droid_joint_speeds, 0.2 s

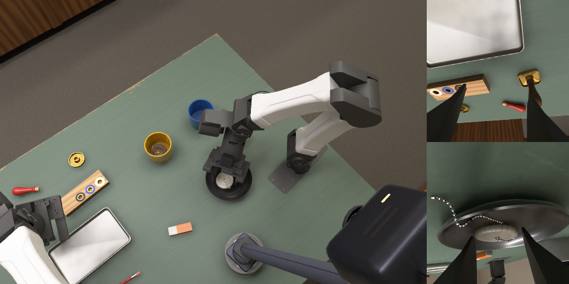R joints 38 -17 146 40 51 -73, 175 -116 20, -27 58 -77, -91 -42 0, 57. L joints -2 -6 113 53 82 -31, 351 310 109, 34 -12 -93, 49 87 6, 75. Camera -41 150 1008, 29 -29 -91, -72 -70 0

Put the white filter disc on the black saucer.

[0.00, 0.00, -0.02, 0.08, 0.00, -0.01, 0.20, 0.00, 0.00, 0.00, 0.00, 0.00, 0.00, 0.00]
